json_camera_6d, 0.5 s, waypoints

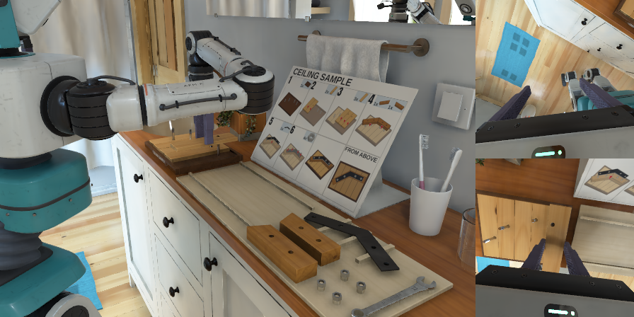R -95 -61 1150, 1 93 36, 50 30 -81, 49. L -646 -216 1184, 2 93 36, 90 14 -40, 128. Base. Camera 439, -1 -93 -36
{"right": {"position": [-0.095, -0.061, 1.150], "rotation": [0.867, -0.187, 0.462, 0.499, 0.305, -0.812], "gripper": 0.049}, "left": {"position": [-0.646, -0.216, 1.184], "rotation": [0.428, -0.331, 0.841, 0.904, 0.139, -0.405], "gripper": 0.128}, "base": [0.000, 0.000, 0.000]}

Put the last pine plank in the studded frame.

{"right": {"position": [-0.095, -0.048, 1.154], "rotation": [0.867, -0.186, 0.462, 0.498, 0.304, -0.812], "gripper": 0.039}, "left": {"position": [-0.646, -0.216, 1.184], "rotation": [0.428, -0.331, 0.841, 0.904, 0.139, -0.405], "gripper": 0.128}, "base": [0.000, 0.000, 0.000]}
